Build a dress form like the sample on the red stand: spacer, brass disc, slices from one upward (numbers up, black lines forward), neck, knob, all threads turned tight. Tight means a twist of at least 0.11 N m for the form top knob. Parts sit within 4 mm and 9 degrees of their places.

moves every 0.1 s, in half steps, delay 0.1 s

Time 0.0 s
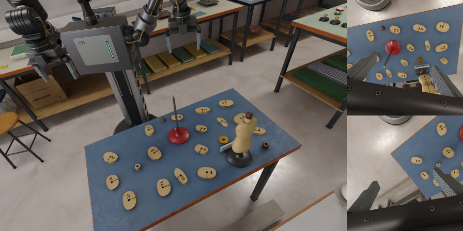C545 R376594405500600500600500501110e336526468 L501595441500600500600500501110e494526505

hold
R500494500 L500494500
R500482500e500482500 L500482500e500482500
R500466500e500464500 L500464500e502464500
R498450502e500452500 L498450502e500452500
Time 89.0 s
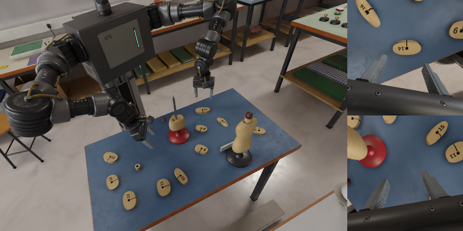C545 R455672378533594500495501400067e392578340 L523676456500600500404500526073e554572497

R469516435508552544500
R480510455509540534500
R489506476507526522500
R494504490504512510500
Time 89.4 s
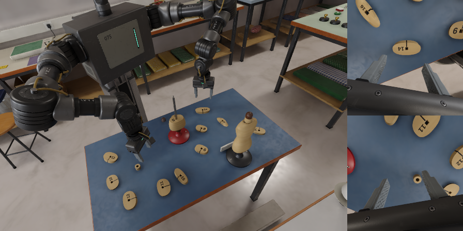C545 R448675364505600499462501408067e398575341 L523676456500600500404500526073e554572497

R496502496
hold
hold
hold
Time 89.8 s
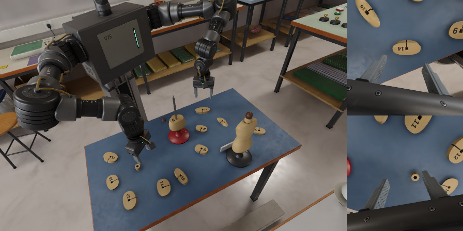C545 R447676363500600500457500410067e399575342 L523676456500600500404500526073e554572497

B504500500
B516500500
B532500500
B545500500
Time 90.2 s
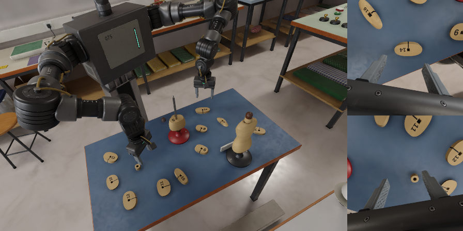C545 R449675361501600500457500410067e401575340 L526675454500600499404501526073e556572495

B551500500
B550500500
B540500500
B525500499
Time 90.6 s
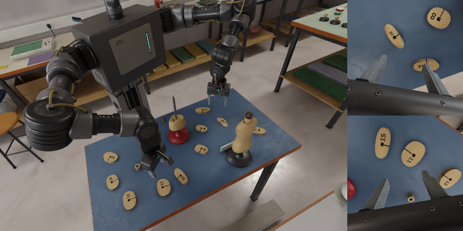C545 R465677344500600501457501410067e415575325 L542676438499600500404499526073e570572480

hold
hold
hold
hold
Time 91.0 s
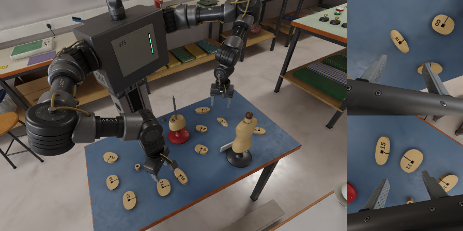C545 R467676342500600500457500410067e419575321 L544676435500600500404500527073e574572476

hold
hold
hold
hold
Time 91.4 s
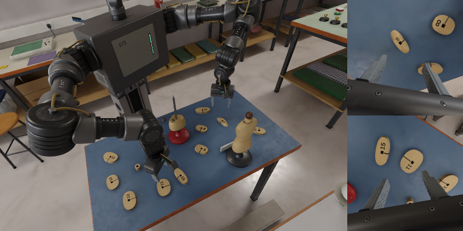C545 R468676342500600500457500410067e419575321 L544676435500600500404500527073e574572476

L492498490500490500487
L485500473500476500500
L472500449500454500500
L459500428500434498500
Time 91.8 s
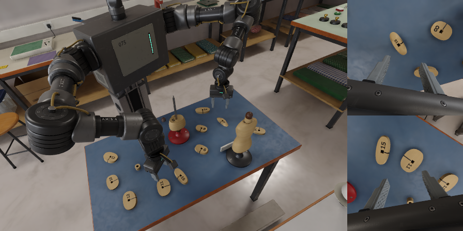C545 R467676342500600500457500410067e419575321 L542676432500600500401500515060e574572473

L444500406500424498500
L433504389500420500500
L427510379500420500500e435520385
L431516379500420500500
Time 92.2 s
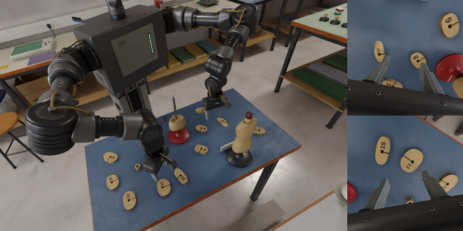C545 R467676342500600500457500410067e419575321 L530676412500600500407500463060e566576455

L435526387500422500500
L437540393498424500500
L453552420498442498500
L468558447498462500500
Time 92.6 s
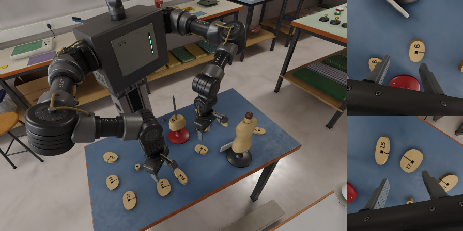C545 R467676342500600500457500410067e419575321 L516683390500600500439500421060e550584435

L485548473498482500500
L496534490
L502516500
L502506502
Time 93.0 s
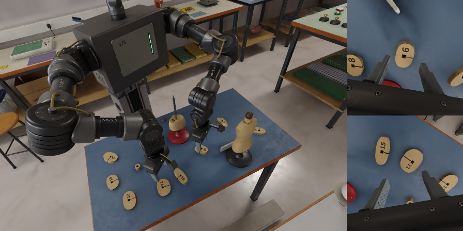C545 R467676342500600500457500410067e419575321 L513691384500600500449500414060e542592429

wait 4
L500500502
hold
hold
hold
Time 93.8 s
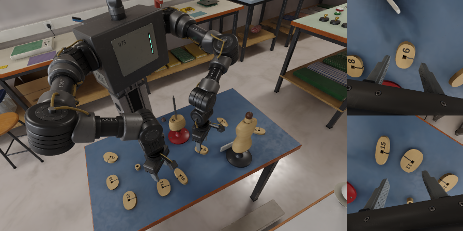C545 R467676342500600500457500410067e419575321 L513692385500600500449500414060e543593429

L500520500
L502538498502500500500
L500546498
L500544498
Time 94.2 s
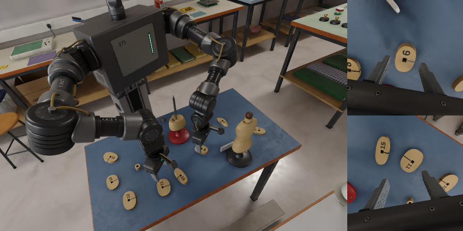C545 R467676342500600500457500410067e419575321 L513696385500600500449500414060e542596429

L500536502
L500524502
hold
L500504500
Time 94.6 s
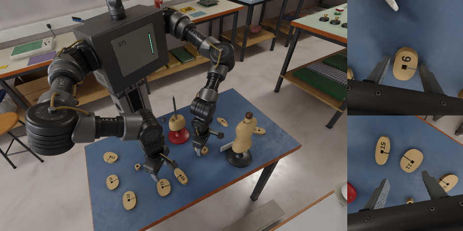C545 R467676342500600500457500410067e419575321 L513703385500600501449501414060e540601429

hold
hold
L500500500500498500483
hold
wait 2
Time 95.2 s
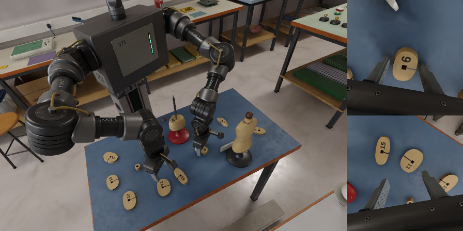C545 R467676342500600500457500410067e419575321 L513703385500600500449500414058e540601429

hold
hold
L500494500500500500495
L500486502
L500468502500506500500
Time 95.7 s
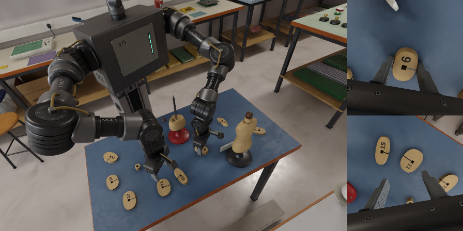C545 R467676342500600500457500410067e419575321 L513703385500600500450500414047e540601429

L498448502500516500500e512452501
L496424506500536500500
L494408510500558500500
L489400516502574500500
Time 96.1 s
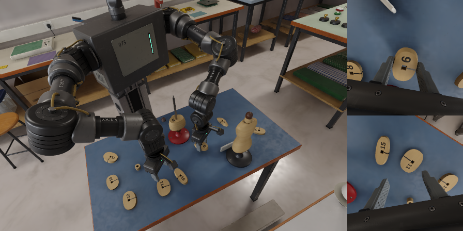C545 R467676342500600500457500410067e419575321 L513693385500600500439500421047e542592429

L487398519502578500500
L485398521502578500500
L483398523500580500500
L481400527502580502500e499404518
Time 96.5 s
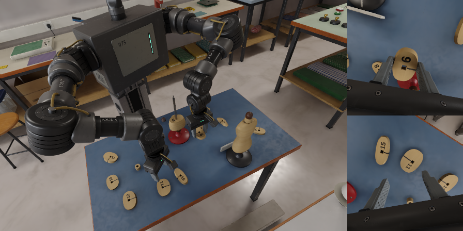C545 R467676342500600500457500410067e419575321 L511672389501600500407501463047e544574430

L479400529502580502500
L479400533502582500500
L476404535500580500500
L472404537500580500500
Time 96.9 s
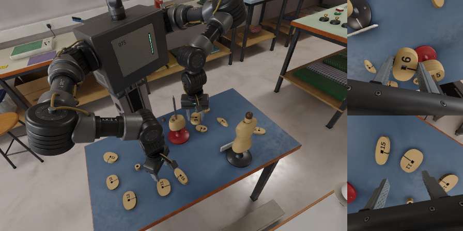C545 R467676342500600500457500410067e419575321 L507652395501600500402501519047e544555435

L470408541502578502500
L466414547502580500500
L462422552502580500500e484426537
L460446556502570500500e485444529
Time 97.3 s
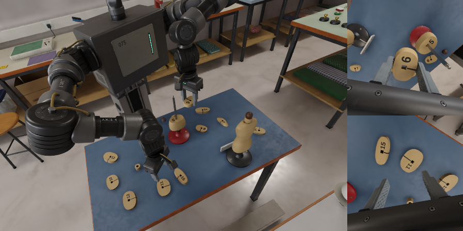C545 R467676342500600500457500410067e419575321 L501633403501600499427501569047e542539442

L464480552502550502500e491472516
L472506541502528502500e498496502
L483514523
L492512510
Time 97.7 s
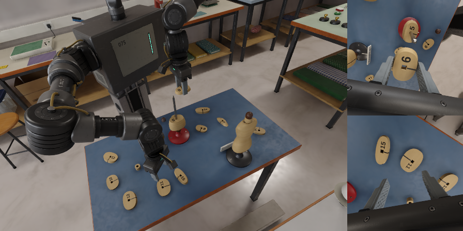C545 R467676342500600500457500410067e419575321 L494627414501600500458501591047e540531446

L496506504
hold
hold
hold
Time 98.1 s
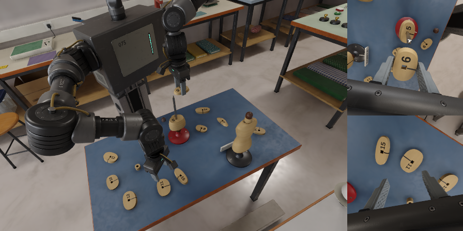C545 R467676342500600500457500410067e419575321 L493629415500600500458500591047e540532445

L488498493
L477496487
L463496482
L457498482
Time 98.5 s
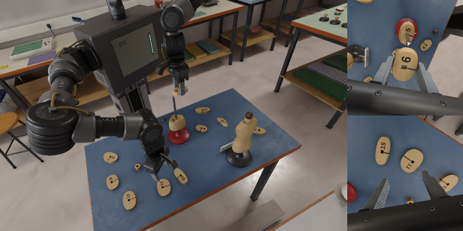C545 R467676342500600500457500410067e419575321 L491629414500600500458500591047e538532443

L463502484
L476506489498500500500
L490512496
L496514500
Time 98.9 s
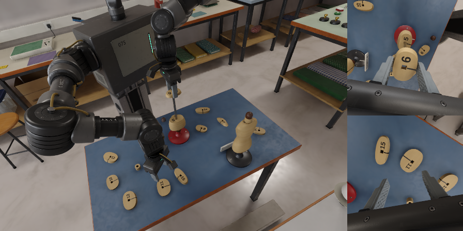C545 R467676342500600500457500410067e419575321 L484629411501600500458500591047e533532438

L500516500
L500516500
L500518500
L500520500
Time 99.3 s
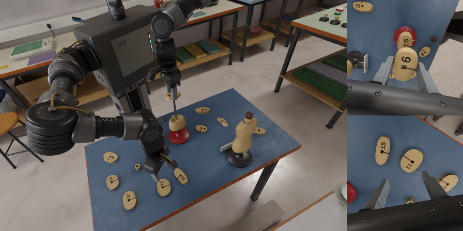C545 R467676342500600500457500410067e419575321 L483632411500600499458501591047e532535436

L500522502
L500526502500500502500
L500530500493500516500
L500530498487500529500
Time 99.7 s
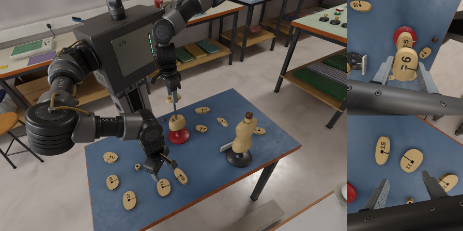C545 R467676342500600500457500410067e419575321 L483637411500600499458501591047e533538434

L498532500482500537500
L498534500480500537500e594576554
L498538500482500537500e590588560
L496538498482500537500e581598566
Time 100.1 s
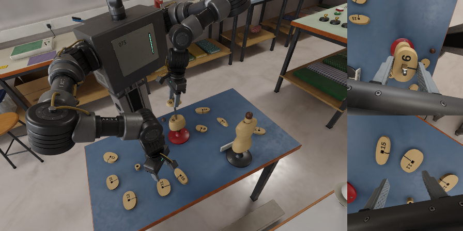C545 R467676342500600500457500410067e419575321 L483643411477597489458501591047e551552442

L496542498482500537500
L496546498480498539500
L494550498480498539500
L494554498482500535500
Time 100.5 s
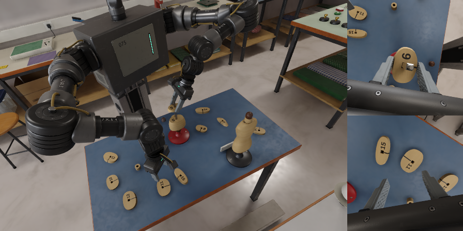C545 R467676342500600500457500410067e419575321 L483652410453585478458500591047e566573457

L496556500489500524500
L496558500
L496546500
L496532500
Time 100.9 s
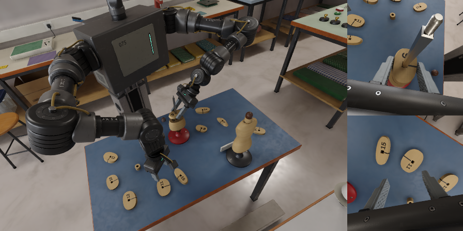C545 R467676342500600500457500410067e419575321 L483663410439574471457500590047e572594468

L496522500
L496514500500500500515
L498508500
L498510500
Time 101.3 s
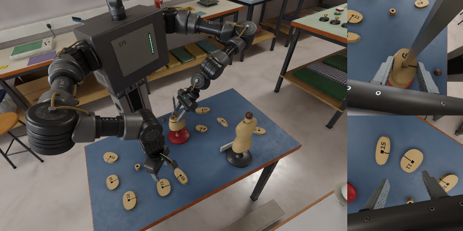C545 R467676342500600500457500410067e419575321 L483667410439573471457501590048e571597469

hold
hold
hold
L508496504
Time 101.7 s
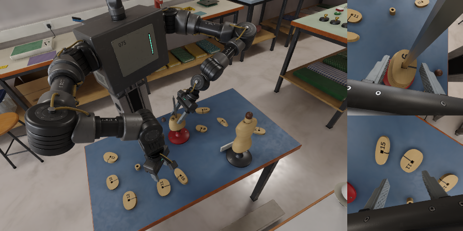C545 R467676342500600500457500410067e419575321 L482669410439574471457500590062e571598469

L520494507
L541490514e515474533
L563490519e518470547
L583490518502492498500
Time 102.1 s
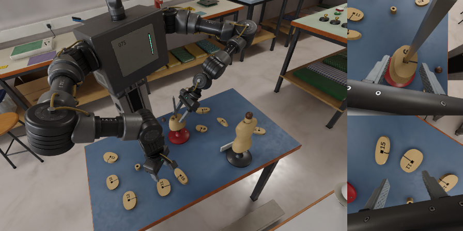C545 R467676342500600500457500410067e419575321 L487667412439574471457500590062e573596472

L599494516504478494494
L606498511509456488500
L608502507513438483500
L608504503517428483500
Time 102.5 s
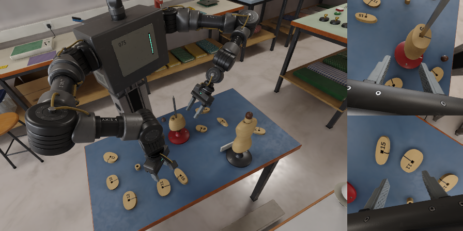C545 R467676342500600500457500410067e419575321 L506666414447577464444500583056e577590487

L606506501519426483500
L606510497521426487500e504468500
L606512495522426489500e501468480
L608514495524424491500e496468464
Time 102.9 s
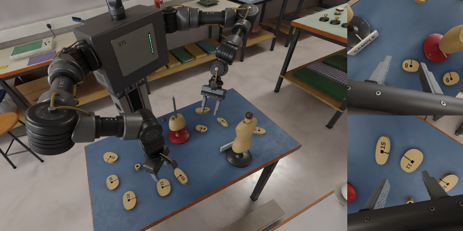C545 R467676342500600500457500410067e419575321 L528667415477587455410500545056e578585492

L606516495524426495500e496474458
L606518493524426499500e492476454
L606520493526426501500e490488448
L607522491526424503500e488496441
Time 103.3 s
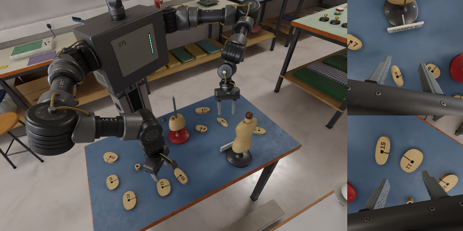C545 R467676342500600500457500410067e419575321 L550671413501594465400499494056e577580486

L603526490524426507500e486504443
L605532490522424511500
L600538492519426513500
L597544490519424517500
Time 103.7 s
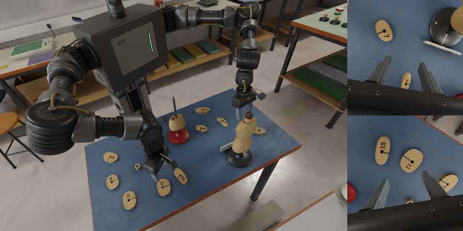C545 R467676342500600500457500410067e420575321 L571676411510598485417500444056e575581475

L587550490515428517500
L564554493511444513500
L540552496506466508500
L520540497502484504500
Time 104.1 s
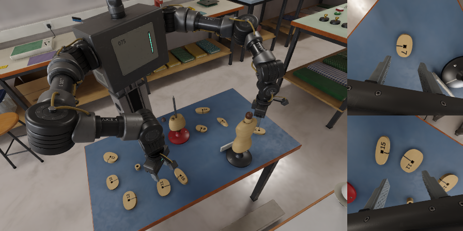C545 R467676342500600500457500410067e420575321 L587684409503600499450500414056e569590462

L508528498
L502514500
hold
hold
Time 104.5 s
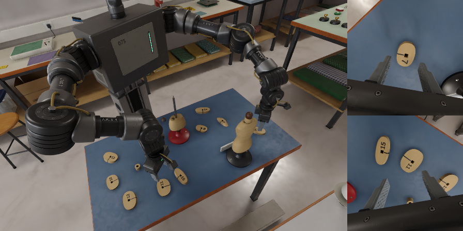C545 R467676342500600500457500410067e420575321 L591692409500600501459500409056e566595457

hold
L500516498
L498536498
L498546500
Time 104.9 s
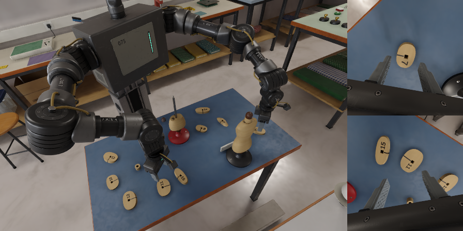C545 R467676342500600500457500410067e420575321 L591694409500600501459500409056e565596457

L500544502
L500534500
L498526500
hold
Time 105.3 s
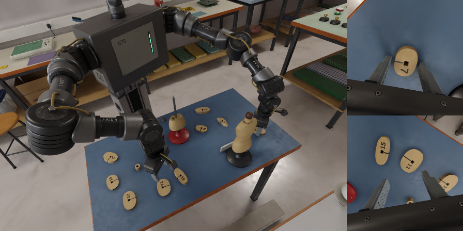C545 R467676342500600500457500410067e420575321 L591702409500600501459500409056e562602454

hold
L500500500
hold
hold
L500500500500500500483
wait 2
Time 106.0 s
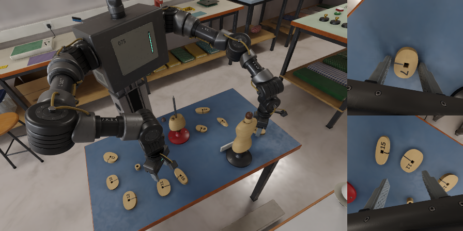C545 R467676342500600500457500410067e420575321 L591703409500600501459500409056e562603453

hold
hold
hold
L500492500
L498482500
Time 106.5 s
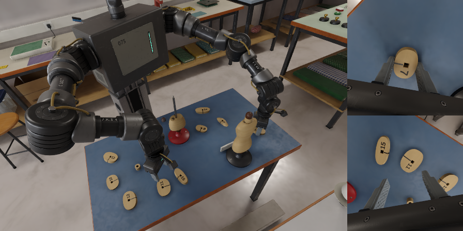C545 R467676342500600500457500410067e420575321 L591703409500600501459500409043e561603453

L492460500500498500500
L482438501500494500500
L466416501500488500500
L444402502500482500500
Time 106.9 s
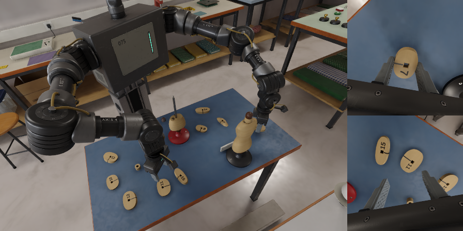C545 R467676342500600500457500410067e420575321 L589694409501600500462501408043e565598457

L428398501500478502500e527428533
L418400500500476502500e517410521
L408406500502476502500e506404506
L402412502502476502500e496416498
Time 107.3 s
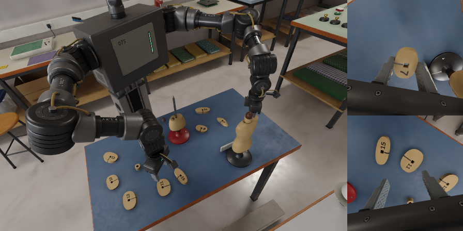C545 R467676342500600500457500410067e420575321 L574674409501600499476500403043e571583465

L400416502502476502500e488422489
L398420502502474502500e483422485
L394420501502474502500e477420479
L390426501502474502500e471424475
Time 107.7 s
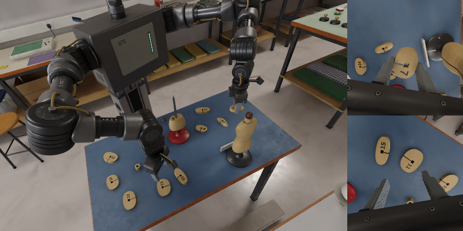C545 R467676342500600500457500410067e420575321 L554656409501600500494500400043e569566464

L388426499502476502500e463424468
L388430501502476502500e461432468
L388434501502476502500
L386438501502474502500
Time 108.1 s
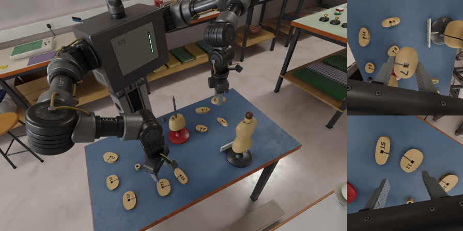C545 R467676342500600500457500410067e420575321 L534643410501600500509500400043e563551459

L382440499502474502500
L380444499500474502500
L378452501500476500500
L378462501502476500500e428462443
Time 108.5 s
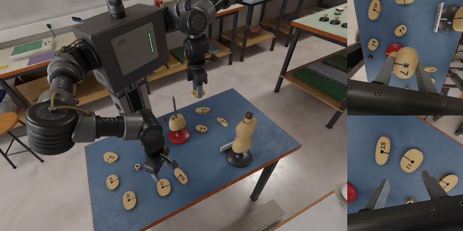C545 R467676342500600500457500410067e420575321 L508630410500600499529499404043e553542450

L384478501502478502500e428472443
L406498500502484502500
L432512501
L460516500
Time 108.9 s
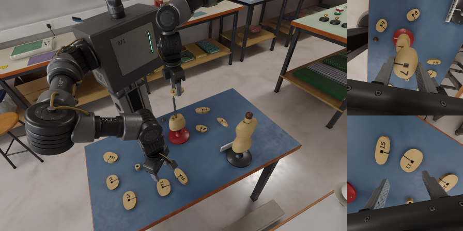C545 R467676342500600500457500410067e420575321 L487627411500600501541500409043e539536439

L482514501
hold
L498502500
hold
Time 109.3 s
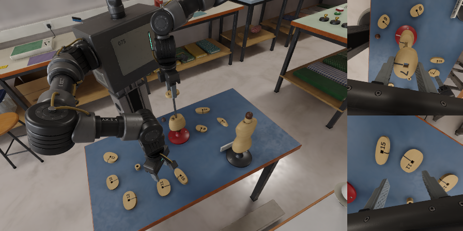C545 R467676342500600500457500410067e420575321 L483629411500600501541501409043e535538435

hold
L502506500
L502514500
L502518502
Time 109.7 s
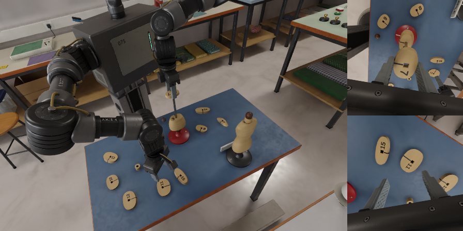C545 R467676342500600500457500410067e420575321 L483630410500600501541501409043e535538435

L500518502
L500518500
L500518500
L500522500
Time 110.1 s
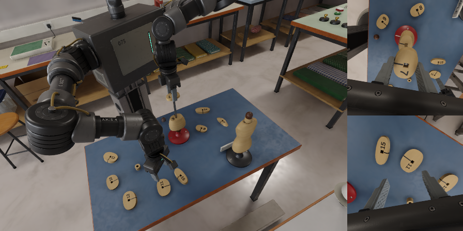C545 R467676342500600500457500410067e420575321 L483634411500600501541501409043e536541434

L500526500498500502500
L498530500491500516500
L498530498485500529500
L498532500482500537500
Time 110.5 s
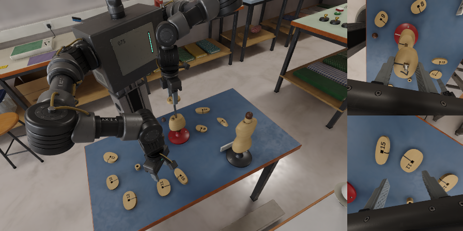C545 R467676342500600500457500410067e420575321 L483639411493600497541500409043e539546433

L498532500482500537500
L498532500482500537500
L498532498482498537500
L498532500482500537500e565592581
